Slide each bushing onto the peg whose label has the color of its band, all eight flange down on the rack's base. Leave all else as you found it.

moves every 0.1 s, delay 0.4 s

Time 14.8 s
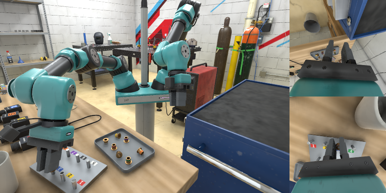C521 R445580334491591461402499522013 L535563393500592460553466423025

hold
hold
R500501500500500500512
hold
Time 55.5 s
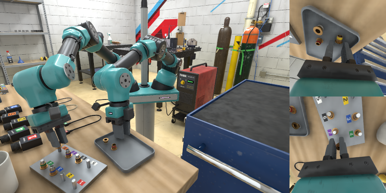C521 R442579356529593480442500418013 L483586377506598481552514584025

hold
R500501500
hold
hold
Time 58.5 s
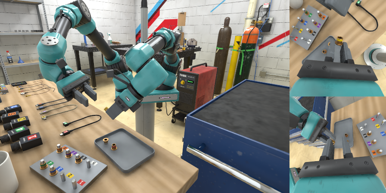C521 R464549380579541454441530425025 L473564381423564494508518598019

R504504500
R502502500
R501501500
hold
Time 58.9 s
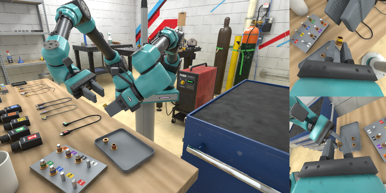C521 R469549383580536453442532425025 L472562381418556494504517599019

hold
hold
R503504498
R505509497
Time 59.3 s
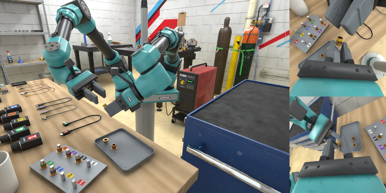C521 R469549382581536453442532425025 L472562381418556494504517599019

R506510497
R505507498
R504505498
R503504499
hold
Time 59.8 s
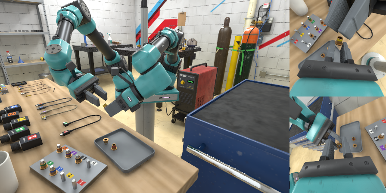C521 R471552382581536453442532425025 L472562381418556494504517599019

hold
R500500500500500500475
hold
hold
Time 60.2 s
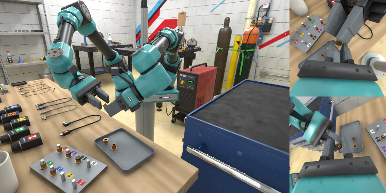C521 R472554381581536453442532425025 L472562381418556494504517599019

hold
hold
hold
L500500500500500500512
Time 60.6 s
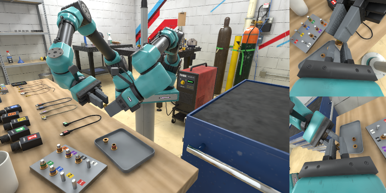C521 R472554381581536453442532425013 L472562381418556494504517599019

hold
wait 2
L504501500
L510504498499501499500
R498499497500500501500 L513505497496503497494
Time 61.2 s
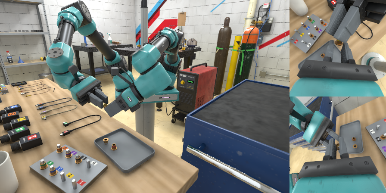C521 R472554381581536453442532425013 L472562381418556494504517599031

R493498490501501503500 L510504498492507493500
R489501480503503507500 L506502499489509491500
R488507468504504511500 L505502499489510490500
R488512460505505515500 L506502498488510490500
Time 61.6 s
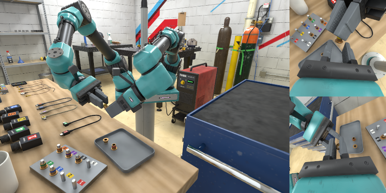C521 R472554381580536453442532425013 L475563380418557494505518598029

R488515456506506516500 L505502497488511490500
R489514456506507516500 L506501497488510490500
R488515456506507517500 L505501497488510490500
R489514457505507517500 L505500497488510490500
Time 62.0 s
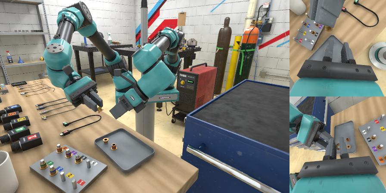C521 R468556371574548452436528429013 L478564380426567495521531593025

R488515457505507516500 L505501497489510490500
R489514459505507516500 L505500497489510491500
R489514462505506515500 L504500496489509492500
R491513467504505512500 L504499496490508492500
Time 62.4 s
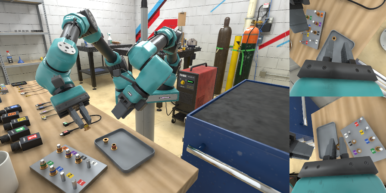C521 R463562352556568452425517437013 L480565379435576492541543581025

R493515475503504509500 L504499496490509491500
R496515484502503506500 L503499496490509491500
R498512492 L502499497491507493500
R499507497 L502499498494505495500
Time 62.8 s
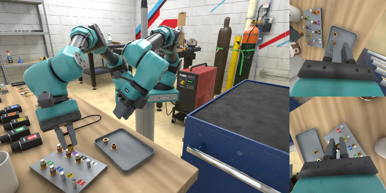C521 R458568335536581454417505444013 L482565377444582487557549566025

R500504499
R500503500
hold
R500500500
